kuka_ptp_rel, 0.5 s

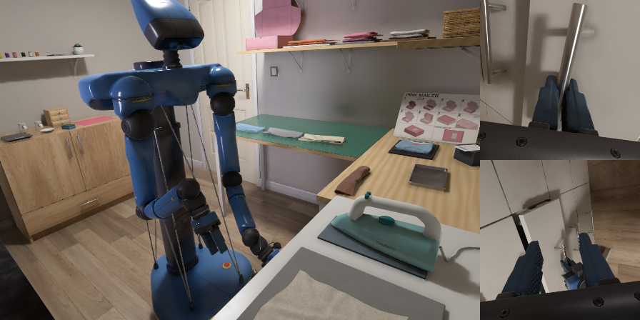R joints -3 -13 141 -1 -95 -88, 426 -206 769, 53 0 -85, -85 0 -53, 45. L joints -34 7 66 -58 -34 -17, 580 7 556, 85 0 -53, 53 1 85, 12. Torso joints 494. Base. Camera 1013 -723 1380, -63 69 -36, 76 65 -6

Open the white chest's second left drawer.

R: PTP_REL {A1 -0.03, A2 -0.03, A3 0.05, A4 -0.02, A5 0.00, A6 0.02}
L: PTP_REL {A1 -5.60, A2 -7.70, A3 9.22, A4 -0.47, A5 -5.37, A6 2.55}
L: GRIP(0.0)
SET_base({forward 0.5, left 0.0, turn_left 0.01})
